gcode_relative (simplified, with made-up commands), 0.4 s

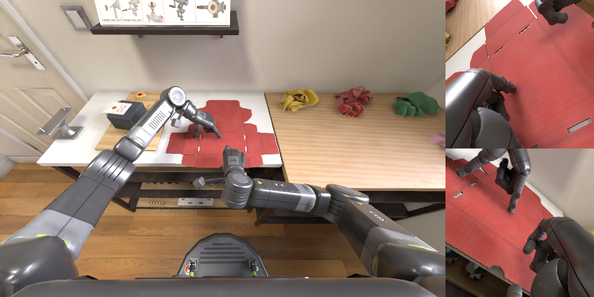R 418 -23 12, 35 0 -94, 94 -1 35, 26, tips 16 18 106, 16 76 107, 6 44 74, -10 40 66, -21 39 60. L 561 68 12, 1 0 -100, -2 100 0, 73, tips 15 13 123, 15 -106 124, 6 -43 74, -10 -40 66, -21 -39 60. Base. Camera 101 0 538, 60 0 -80, -1 -100 0

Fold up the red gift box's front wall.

T1 G91 G1 X1.9 Y-0.4 Z-1.2 A0.0 B0.0 C0.0 S26.7
T2 G91 G1 X0.0 Y0.0 Z0.0 A0.0 B0.0 C0.0 S69.9
